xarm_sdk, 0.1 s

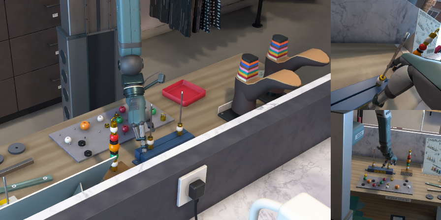R 647 -147 59, 22 26 -94, 75 -66 0, 71, tips 15 -12 123, 15 105 124, 7 44 74. Base. Camera 1838 -828 1048, -72 44 -54, 50 86 4
arm.set_servo_cartesian([647.2, -147.5, 59.0, 180.0, -19.9, 48.7])
arm.set_gripper_position(630)
arm.move_thumb(15.4, -11.7, 123.2)
arm.move_index(15.5, 105.0, 123.8)
arm.move_middle(6.6, 43.8, 74.1)
base.move(0.0, 0.0, 0.0)

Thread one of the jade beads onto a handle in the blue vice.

arm.set_servo_cartesian([625.4, -156.4, 68.5, 178.4, -17.6, 51.0])
arm.set_gripper_position(450)
arm.move_thumb(15.4, 0.8, 124.3)
arm.move_index(15.5, 87.0, 125.7)
arm.move_middle(6.6, 43.8, 74.2)
base.move(-0.1, 0.0, 0.0)
